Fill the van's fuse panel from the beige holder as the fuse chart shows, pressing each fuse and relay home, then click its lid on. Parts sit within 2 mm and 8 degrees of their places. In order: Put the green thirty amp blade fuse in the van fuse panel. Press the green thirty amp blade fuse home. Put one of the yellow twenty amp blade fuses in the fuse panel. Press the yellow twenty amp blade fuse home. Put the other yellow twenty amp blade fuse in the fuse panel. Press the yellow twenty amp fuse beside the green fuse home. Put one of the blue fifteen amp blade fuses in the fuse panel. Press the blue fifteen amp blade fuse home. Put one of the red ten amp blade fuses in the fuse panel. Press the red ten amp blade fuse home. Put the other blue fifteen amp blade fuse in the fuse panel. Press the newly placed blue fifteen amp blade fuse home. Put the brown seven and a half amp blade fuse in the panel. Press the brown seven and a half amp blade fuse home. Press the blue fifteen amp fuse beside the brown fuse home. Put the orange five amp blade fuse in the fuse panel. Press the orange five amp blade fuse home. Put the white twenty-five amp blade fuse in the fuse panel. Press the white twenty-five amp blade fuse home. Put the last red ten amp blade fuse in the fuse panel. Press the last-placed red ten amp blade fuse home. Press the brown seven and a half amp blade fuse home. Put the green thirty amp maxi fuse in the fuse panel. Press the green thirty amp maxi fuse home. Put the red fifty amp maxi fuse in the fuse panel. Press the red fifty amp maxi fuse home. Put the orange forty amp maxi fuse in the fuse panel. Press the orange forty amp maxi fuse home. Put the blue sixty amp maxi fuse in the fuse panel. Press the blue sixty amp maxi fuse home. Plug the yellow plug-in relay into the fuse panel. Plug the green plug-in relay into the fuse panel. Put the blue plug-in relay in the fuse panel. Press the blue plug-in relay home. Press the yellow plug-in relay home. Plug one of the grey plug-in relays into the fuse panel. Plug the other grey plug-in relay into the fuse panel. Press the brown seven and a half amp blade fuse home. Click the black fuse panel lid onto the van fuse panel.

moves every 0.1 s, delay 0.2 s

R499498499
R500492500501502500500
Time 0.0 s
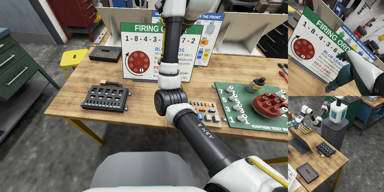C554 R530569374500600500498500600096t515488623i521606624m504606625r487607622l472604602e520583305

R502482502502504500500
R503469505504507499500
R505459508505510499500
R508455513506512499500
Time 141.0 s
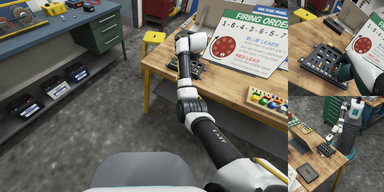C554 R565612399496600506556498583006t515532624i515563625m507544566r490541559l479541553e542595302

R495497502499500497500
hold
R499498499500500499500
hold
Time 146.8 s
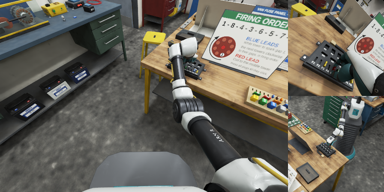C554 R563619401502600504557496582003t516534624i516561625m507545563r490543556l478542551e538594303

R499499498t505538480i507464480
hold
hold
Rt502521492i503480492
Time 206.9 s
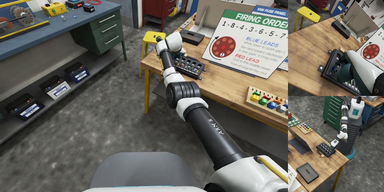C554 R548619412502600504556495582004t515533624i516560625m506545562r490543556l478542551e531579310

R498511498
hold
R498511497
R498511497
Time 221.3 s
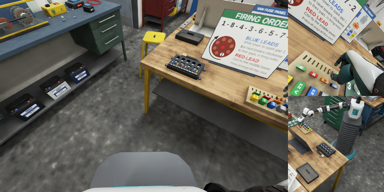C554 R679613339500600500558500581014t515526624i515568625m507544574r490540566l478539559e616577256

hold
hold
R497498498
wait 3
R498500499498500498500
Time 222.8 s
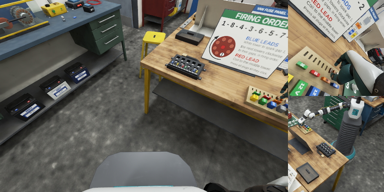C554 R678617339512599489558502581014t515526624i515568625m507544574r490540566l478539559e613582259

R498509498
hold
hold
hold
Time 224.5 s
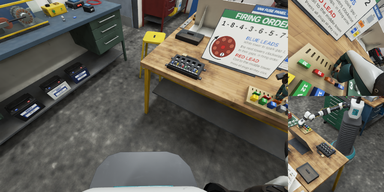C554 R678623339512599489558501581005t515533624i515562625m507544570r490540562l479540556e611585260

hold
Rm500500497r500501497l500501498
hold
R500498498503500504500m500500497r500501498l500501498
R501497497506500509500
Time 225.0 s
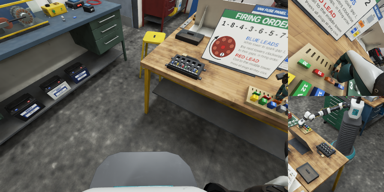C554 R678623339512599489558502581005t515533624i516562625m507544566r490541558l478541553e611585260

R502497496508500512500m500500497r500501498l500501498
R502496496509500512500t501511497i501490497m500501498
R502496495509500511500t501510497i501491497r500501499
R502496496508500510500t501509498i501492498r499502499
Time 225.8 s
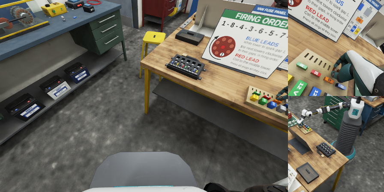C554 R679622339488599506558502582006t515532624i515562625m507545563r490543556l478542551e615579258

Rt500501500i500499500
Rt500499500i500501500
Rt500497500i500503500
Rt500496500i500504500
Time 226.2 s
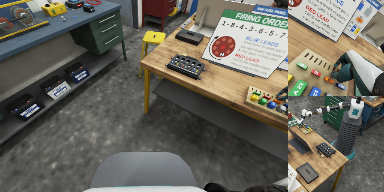C554 R679622339488599506558502582007t515532625i515563625m507545563r489543556l478542551e615579258

R498498498
Rt500497500m500499504r500499502l501498503
Rm500499506r500498506l500499503
Rm499500506r500500505l500499503
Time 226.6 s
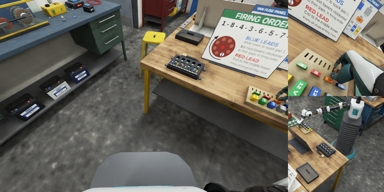C554 R679622338488599506558502582013t515527625i515567625m507545564r490542557l478542551e615579257

Rm500500502r500499503l501497504
R498497498m500498504r500500502l501498504
R498495498m500499504r500500502
R498491498m500500505r500500502
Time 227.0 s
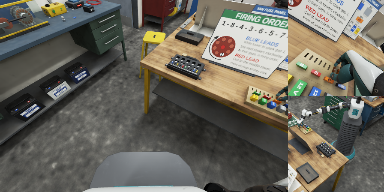C554 R679622338488599506558502582014t515527624i515567626m507544569r490541562l478539556e615579257

R498486498m500500502r500500502l501500502
R498482498m500501502
R498478498r500500502
R498477499r500499501
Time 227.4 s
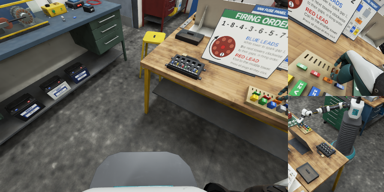C554 R679619338488599506558502582013t515527624i515567626m507543573r490541564l479539558e615578257

R498483498
hold
hold
hold
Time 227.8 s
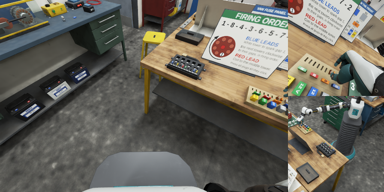C554 R679612338488599506558502582014t515527624i515567626m507544574r490540566l479539559e617575257

hold
hold
R497498499499500497500
R497498499497500495500
R496498499497500493500
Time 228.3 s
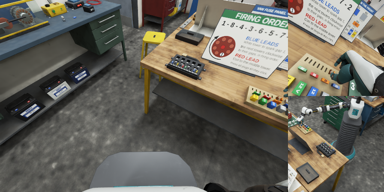C554 R679613338489599506558502582014t515527624i515567626m507544574r490540566l479539559e616575256

R496498500497500493500
R497498499497500494500
R498498499498500496500
hold
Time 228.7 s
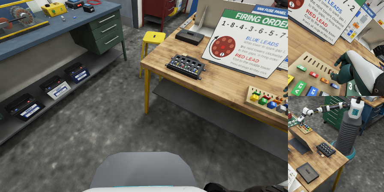C554 R679613339498600501558500582014t515527624i515567626m507544574r490540566l479539559e616577255

R498498498
hold
hold
hold
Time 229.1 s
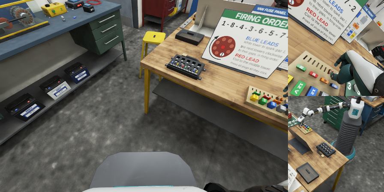C554 R679613339500600500558500582014t515527624i515567626m507544574r490540566l479539559e616577255

R498500499498501497500
R497501499496501495500
R496503500494500494500
R496503500494500494500
R496506501494500494500
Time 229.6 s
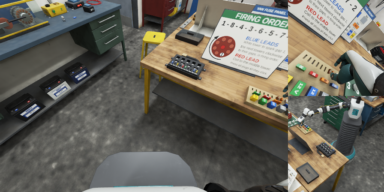C554 R679613339504600497558500581014t515527624i515567626m507544574r490540566l479539559e615579257

R497509500495500494500
R497513499
R498515498
R499513498
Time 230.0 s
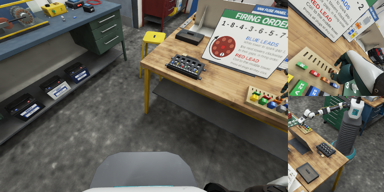C554 R678617339512599489558502581014t515527624i515567626m507544574r490540566l479539559e612583260

R499509499
R498503499
hold
Ri500501500
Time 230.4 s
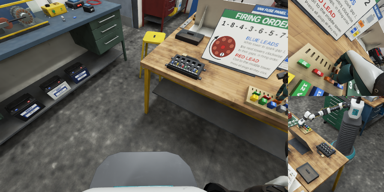C554 R678622339512599489558502581014t515527624i515567625m507544574r490540566l479539559e611585260

Rt500505500i500495500
hold
Rt500505500i500495500
R499499498t500505500i501494500
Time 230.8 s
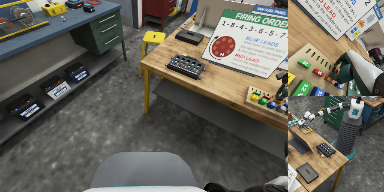C554 R678622339512599489558502581011t515529625i515566626m507544574r490540566l479539559e611585260

Rt500504500i501494500
Rt500501499i501497499
Rt500505498i501493498m500500499
Rt501510497i502489496m500500497r500500497l500501498
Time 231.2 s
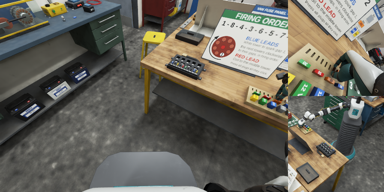C554 R678622339512599489558501581005t515532625i515562626m507544574r490540566l479539559e611585260

Rt501513496i502487495l501500497
Ri502488496m500500497r500500497l501500497
Ri501491497m500500497r500500497l501500497
Rm500500497
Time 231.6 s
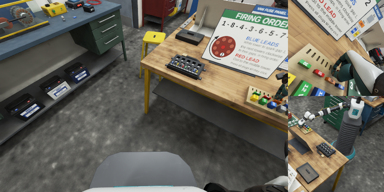C554 R678623339512599489558502581000t517538623i517557624m507544571r490540563l479539557e611585259

Rm500500497r500500497l500500498
Rm500500497r500501497l500500498
R501498497501501502500m500500497
R502497496505501506500
R503497495507500510500m500500497r500501498l500501499
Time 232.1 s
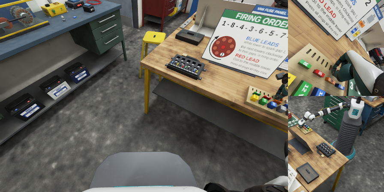C554 R678623339512599489558502581000t517539623i517557624m507544568r490540559l479539554e611585259

R503496494508500511500
R503496495509500512500
R503497495509500512500m500501498r500501499l500501499
R502497496507500509500
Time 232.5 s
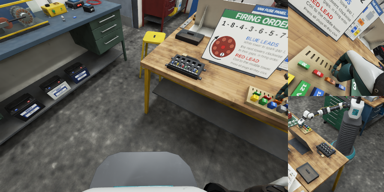C554 R679622339501600497558502581000t517538623i517556624m507544564r490542557l479540552e614582258

R500498497
R499499497501500501500
Rt499504499i500497499r499501499l500501500
Rt499502500i500499500m500500501r500501500
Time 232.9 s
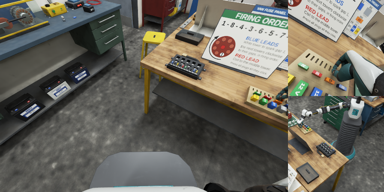C554 R679622339488599506558502582000t517541622i517552623m507545562r490542556l478541551e615579257

Rt498495501i499505501m500499505r500499504l501499502
Rt498488502i499512502m499499509r500497508l501498505
Rt498486502i498514502m499499506r500498505
Rt498486502i499511501
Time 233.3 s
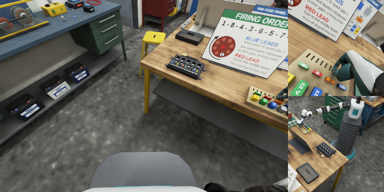C554 R679622338488599506558502582000t517540622i516555624m507544565r490542558l478541552e615579257

Rt498491501i499505500m500500502r500500502l500500502
Rt500497500i500501500
R498497499t500501500m500500502r500500502l500500502
R498495499m500500502r500500502l500500502
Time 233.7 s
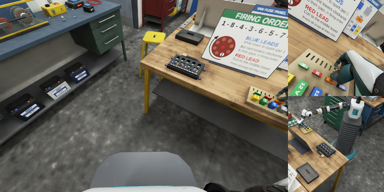C554 R679623338488599506558502581016t515525625i515568625m506544570r490540563l479540556e615579257

R498493498m500500502
R498489498m500500502
R498485498
R498480498l501499501
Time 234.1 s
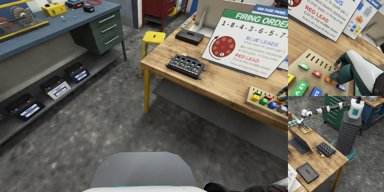C554 R679621338488599506558502581015t515526625i515568625m506544573r490540566l478540559e615578257

R497476498
R498479498
R498488498
hold
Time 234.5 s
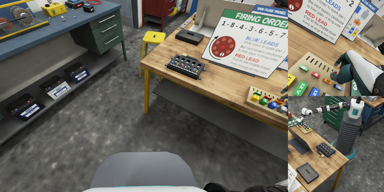C554 R679615338488599506558502582015t515526625i515568625m506544574r490540566l479539560e616576256

hold
hold
R497498499499500497500
R497498499497500495500
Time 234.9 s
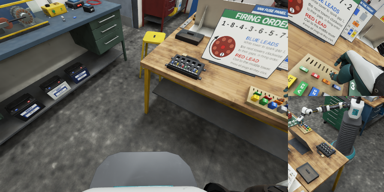C554 R679613338488599506558502582015t515526625i515568625m506544574r490540566l479539560e616575256

R496497499496500493500
R496497500497500493500
R497498499497500494500
R498498498498501496500
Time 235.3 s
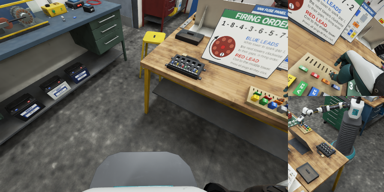C554 R679613338495600502558501581015t515526625i515568625m506544574r490540566l479539560e616576256

hold
R498498498500500499500
hold
hold
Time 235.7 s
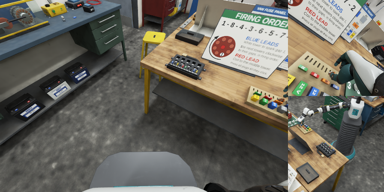C554 R679613338500600500559500581015t515526625i515568625m506544574r490540566l479539560e616577255

hold
R498500499498500497500
R498502499496501495500
R498503499494501494500
R498503499494501494500
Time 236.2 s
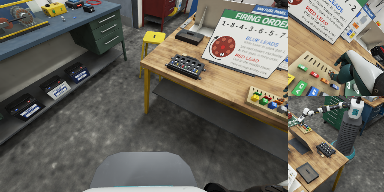C554 R679613338502600498558500581015t515526625i515568625m506544574r490540566l479539560e616577255

R498506499494501494500
R498509498495501494500
R499513498497501496500
R498515498
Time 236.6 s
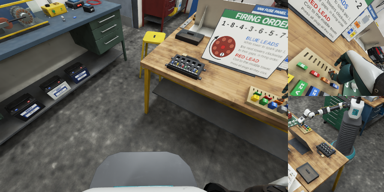C554 R679616338511599489560502580015t515526625i515568625m506544574r490540566l479539560e613582259

R499513498
R498509498
R499503499
R498500499
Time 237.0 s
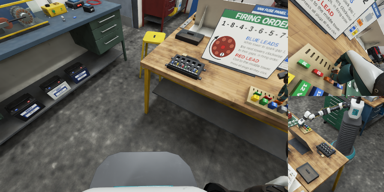C554 R679622338512599488560502580015t515526625i515568625m506544574r490540566l479539560e611585259

hold
Rt500506500i500496500
hold
Rt500506500i500495500
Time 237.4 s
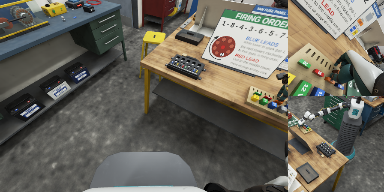C554 R679622338513599489560501580013t515527625i515567625m506544574r490540566l479539560e611585260

Rt500505500i500494500
Rt500505500i501494500
Rt500505500i501493500
Rt500505500i501493500
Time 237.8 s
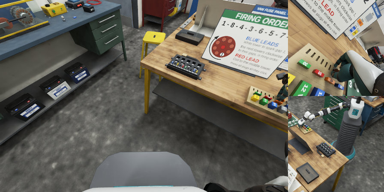C554 R679622338513599489560501580004t515534625i515562626m506544574r490540566l479539560e611585260

Rt500505500i501493500
Rt500505500i501492499
Rt500503499i501494498
Rt500507497i501491497m500500499r500500499l500501499
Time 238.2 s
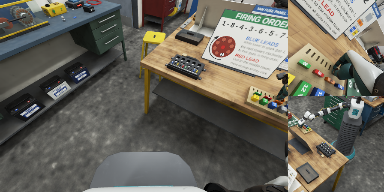C554 R679622338513599489560501580000t515539625i516557627m506544574r490540566l479539560e611585260

Rt500508497i501490497m500500497r500500497l500500498
Ri502490497l500500497
Rt500503499i501494498m500500497r500500497l500500497
Rm500500497r500500497
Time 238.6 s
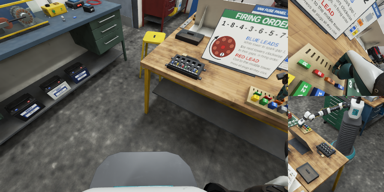C554 R679622338513599489560501580000t515543624i516554626m506544572r490540564l479539558e611585259

Rm500500497r500501498l500501498
hold
R499499497501500502500
R500498496504500506500
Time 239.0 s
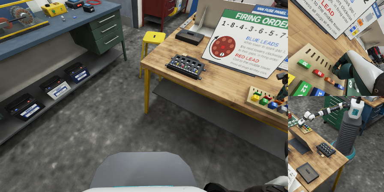C554 R679622338513599489560501580000t515542624i516554626m506544569r490541561l479540555e611585259

R501498496507500510500
R502497496508500511500
R502497496509500511500t501507498i502491497
R502496496509500511500t501510497i502488496m500500499r500501498l500501499
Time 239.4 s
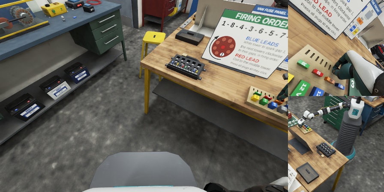C554 R680622338503600495560502580000t515542624i516553626m506544568r490541561l478540555e613583258

R501497496508500510500t501507498i501492497m500500497l500501498
Rt501505499i501494498r500501498
R499499498t501507498i501493498m500501498
R498498498500500500500t501506498i501494498
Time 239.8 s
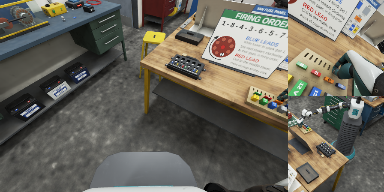C554 R680622337489599506560502580000t515542624i517552625m506544566r490542559l478541554e615579256

Rt501504498i501494498m500500501
R498498498t500498499i500501499m500499504r500500502l500500502
Rt500489500i499511500m500500506r500499505l501497503
Rt500485501i498515500m500500506l500499503
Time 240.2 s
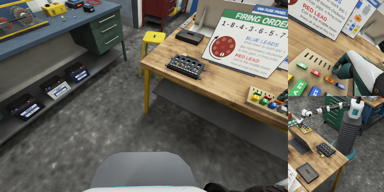C554 R680622337489599506560502580000t515541624i517552626m506544567r490542559l478541553e615578256

Ri498514500m500500506r499501503
Rt500493500i499511500r499500502l500500502
Ri499505500
Ri500501500l500500502
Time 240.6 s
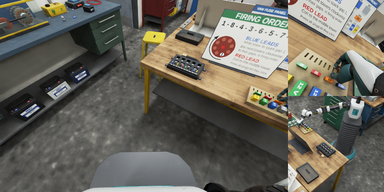C554 R680623337489599506560502580014t515527625i515567625m506544574r490542564l478540557e615578257

R498496498i500498500r500499501l500500502
R498494498
R498490498l501500501
R498485499r500500501
